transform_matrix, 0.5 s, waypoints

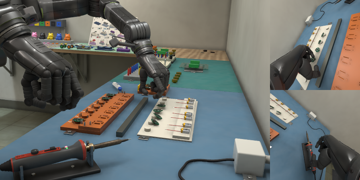R 467 -257 892, 0 0 -100, 100 0 0, 15, tips 17 26 107, 18 68 108, 6 43 74, -10 40 66, -22 39 60. L 574 168 813, 0 0 -100, -76 65 1, 18, tips 17 -24 106, 17 -70 108, 6 -44 74, -10 -40 66, -22 -39 60. Base. Camera 726 -719 1066, -22 94 -25, 97 23 3
right matrix: 0.000 1.000 0.003 0.467 1.000 0.000 -0.002 -0.257 -0.002 0.003 -1.000 0.892; gripper: 0.015; thumb: 0.017 0.026 0.107; index: 0.018 0.068 0.108; middle: 0.006 0.043 0.074; ring: -0.010 0.040 0.066; little: -0.022 0.039 0.060
left matrix: -0.650 -0.760 -0.005 0.574 -0.760 0.650 0.004 0.168 0.000 0.006 -1.000 0.813; gripper: 0.018; thumb: 0.017 -0.024 0.106; index: 0.017 -0.070 0.108; middle: 0.006 -0.044 0.074; ring: -0.010 -0.040 0.066; little: -0.022 -0.039 0.060
base: 0.000 0.000 0.000

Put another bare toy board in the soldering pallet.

right matrix: 0.000 1.000 0.002 0.467 1.000 0.000 -0.002 -0.257 -0.002 0.002 -1.000 0.892; little: -0.021 0.039 0.059
left matrix: -0.941 -0.339 -0.004 0.611 -0.339 0.941 -0.004 0.167 0.005 -0.002 -1.000 0.795; ring: -0.010 -0.040 0.065; little: -0.021 -0.039 0.060
